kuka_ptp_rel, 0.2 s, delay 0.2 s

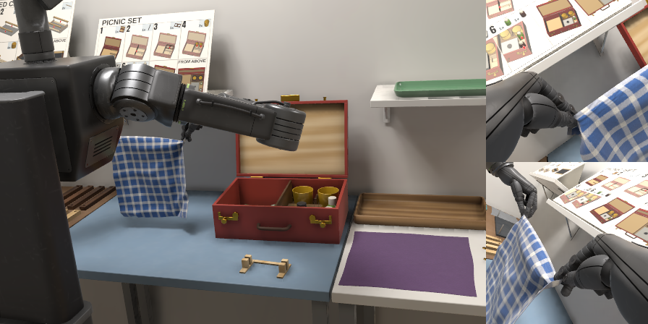R joints 46 61 -58 115 99 -28 -22, 484 -106 1092, 13 52 -85, 53 68 50, 0, tips 10 44 103, 19 41 105, 4 30 101, -9 36 47, -18 35 43. L joints 14 41 -24 137 19 -64 46, 481 128 1095, 39 -31 -87, -89 12 -44, 0, tips 11 -37 105, 18 -41 105, 6 -42 106, -8 -36 47, -18 -35 43. Torso joints 839. Base. Camera -894 -763 1468, 90 32 -29, 31 -95 -8

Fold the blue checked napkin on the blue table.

R: PTP_REL {A1 -0.46, A2 -1.71, A3 -1.55, A4 -2.03, A5 -2.90, A6 0.71, A7 1.56}
L: PTP_REL {A1 -1.14, A2 -0.25, A3 -0.81, A4 -2.80, A5 -0.79, A6 2.88, A7 -1.02}
L: GRIP(0.4)
